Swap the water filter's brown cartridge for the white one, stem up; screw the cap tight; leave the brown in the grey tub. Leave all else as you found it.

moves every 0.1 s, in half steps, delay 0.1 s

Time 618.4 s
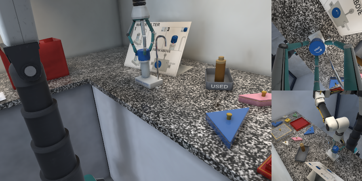C524 R505553480500600500595500470065t500461699i534519699m466519699e531459398

R498498501500358500500
R496498501500358500500e500504500
R496498499500362500500
R496498499499380498500
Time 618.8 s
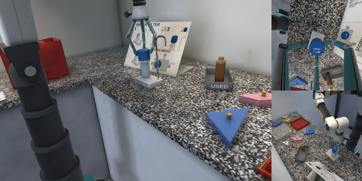C524 R506553480500600500588500548065t500461699i534519699m466519699e531460398

R498498501499406498500
R498498501500440500500
hold
R498498499498488501500
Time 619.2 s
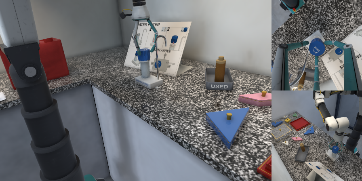C524 R506553480500600500547499588065t500461699i534519699m466519699e531460398

hold
hold
R496498501
R496498501500502500500t500505500i496498500m504498500
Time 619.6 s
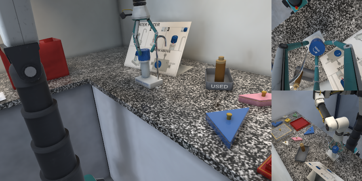C524 R506553480500600500542500591065t500461699i534519699m466519699e531461398

R496498501500504500500
R496498501500506500500m504498500
Rt500504500i496498500m504498500
R498498499500508500500t500504500m500500501
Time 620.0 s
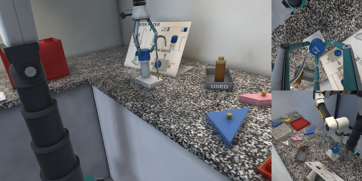C524 R505553480500600500543500590058t500465699i531518699m469518699e531461398

R498498499502514499500t500504500i500500501m499500500
R498498499501532498500t500505499i493496499m509495498
R496498501499552498500t500517495i476487493m525485492
R496498501500578500500t500528491i461479485m537478486
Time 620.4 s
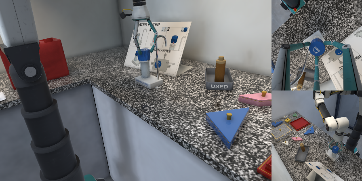C524 R506553480500600500551500586055t500468699i531517700m470518700e531460397

R496498501500602500500t500530490i457478483m539477484e500496500
R496498501500620500500
R498498501500628500500
R498498501500630500500
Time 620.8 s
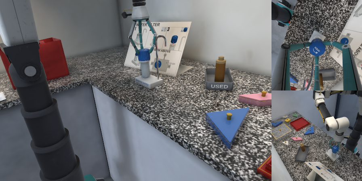C524 R505553480500600500587500550051t500470698i529516699m472517699e531460398

R498496501502632499500e501492496
R498496501502632499500
R498496501500632500500
R498498501500632500500
